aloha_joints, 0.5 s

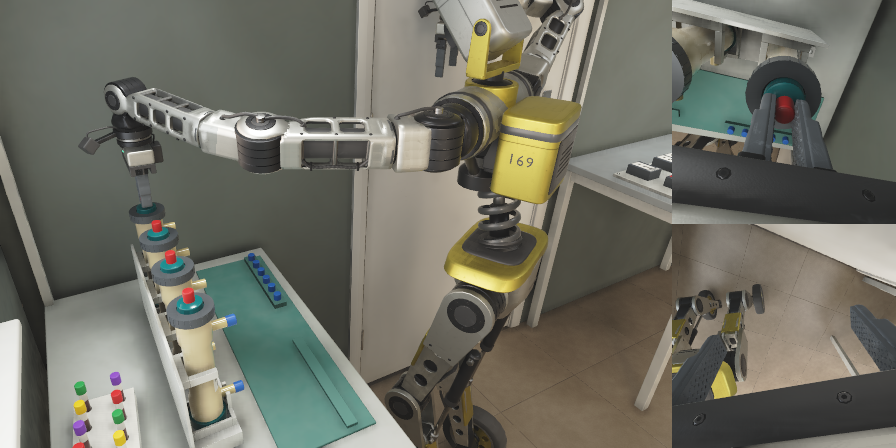R joints 9 121 25 121 -50 101 -148, 273 -320 1225, 3 -7 -100, 13 -99 7, 110. L joints 90 45 -74 39 -103 99 -124, 555 472 1055, 2 0 -100, 89 -45 1, 16. Torso joints 459. Base. Camera -291 1003 1503, 50 -72 -48, -82 -58 1
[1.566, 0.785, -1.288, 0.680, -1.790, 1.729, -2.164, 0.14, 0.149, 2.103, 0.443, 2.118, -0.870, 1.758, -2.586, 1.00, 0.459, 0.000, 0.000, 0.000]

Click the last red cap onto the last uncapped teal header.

[1.572, 0.782, -1.293, 0.674, -1.790, 1.742, -2.166, 0.24, 0.151, 2.104, 0.444, 2.116, -0.869, 1.761, -2.587, 1.00, 0.458, 0.000, 0.000, 0.000]
